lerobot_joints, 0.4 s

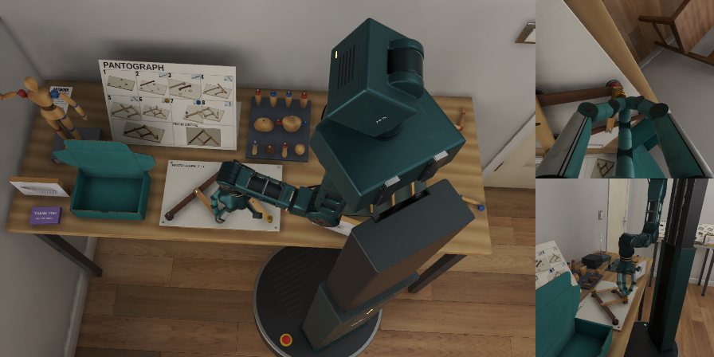R joints -42 -4 102 -7 -105 -42, 293 239 870, 7 49 -87, 12 86 50, 0, tips 0 -7 151, 7 4 153, -7 4 153. Torso joints 812. Base. Camera -245 355 2328, 36 -19 -92, -48 -88 0
{"j1.pos": -42.1, "j2.pos": -3.7, "j3.pos": 101.6, "j4.pos": -6.9, "j5.pos": -105.4, "j6.pos": -41.5, "grip.pos": 0, "thumb_x.pos": 0.0, "thumb_y.pos": -6.8, "thumb_z.pos": 151.5, "index_x.pos": 7.3, "index_y.pos": 4.2, "index_z.pos": 153.4, "middle_x.pos": -7.5, "middle_y.pos": 4.3, "middle_z.pos": 153.0, "t1.pos": 812.2, "forward.pos": 0.0, "left.pos": 0.0, "turn_left.pos": 0.0}

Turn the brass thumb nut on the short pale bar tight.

{"j1.pos": -39.0, "j2.pos": 3.9, "j3.pos": 93.0, "j4.pos": -10.4, "j5.pos": -95.0, "j6.pos": -98.0, "grip.pos": 0, "thumb_x.pos": 0.0, "thumb_y.pos": -4.7, "thumb_z.pos": 151.1, "index_x.pos": 1.8, "index_y.pos": 0.9, "index_z.pos": 150.2, "middle_x.pos": -2.9, "middle_y.pos": 1.5, "middle_z.pos": 150.4, "t1.pos": 812.3, "forward.pos": 0.0, "left.pos": 0.0, "turn_left.pos": 0.0}
